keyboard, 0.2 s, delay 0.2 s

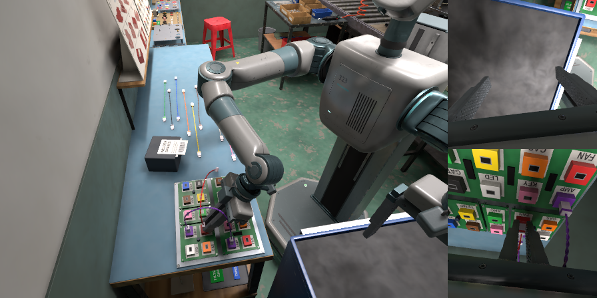R -51 662 365, -55 83 -9, 16 0 -99, 13. L 309 446 170, 0 100 0, -47 0 88, 128. Base. Camera 1509, -1 70 72, 100 1 0

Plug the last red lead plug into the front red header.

R> d2 r4 w1 z11
